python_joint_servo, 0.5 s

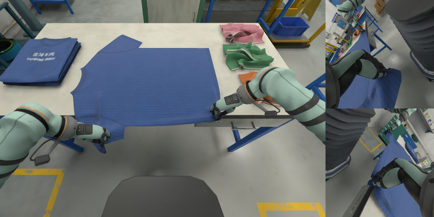R joints 31 61 -22 117 118 -91 -20, 404 -211 840, 0 -1 -100, 0 100 -1, 0, tips 13 29 105, 18 42 106, 3 42 105. L joints 5 51 -2 141 106 -100 3, 304 209 840, 0 1 -100, -25 97 2, 0, tips 13 -31 105, 18 -43 106, 6 -43 105. Torso joints 197. Base. Head 0 49. Camera 162 0 1301, 51 0 -86, 0 -100 0
right.servo_j([0.550, 1.060, -0.386, 2.040, 2.067, -1.582, -0.348])
right.gripper.move(0.000)
right.move_thumb(0.013, 0.029, 0.105)
right.move_index(0.018, 0.042, 0.106)
right.move_middle(0.003, 0.042, 0.105)
left.servo_j([0.094, 0.886, -0.034, 2.467, 1.851, -1.745, 0.046])
left.gripper.move(0.000)
left.move_thumb(0.013, -0.031, 0.105)
left.move_index(0.018, -0.043, 0.106)
left.move_middle(0.006, -0.043, 0.105)
torso.move(0.197)
base.move(0.000, 0.000, 0.000)
head.move(0.000, 0.851)

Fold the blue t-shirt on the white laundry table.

right.servo_j([0.567, 1.066, -0.388, 2.036, 2.082, -1.588, -0.339])
right.move_thumb(0.017, 0.062, 0.089)
right.move_index(0.015, 0.022, 0.095)
right.move_middle(0.004, 0.032, 0.100)
left.servo_j([0.160, 0.931, -0.038, 2.451, 1.917, -1.747, 0.063])
left.move_thumb(0.017, -0.064, 0.088)
left.move_index(0.016, -0.023, 0.095)
left.move_middle(0.004, -0.033, 0.100)
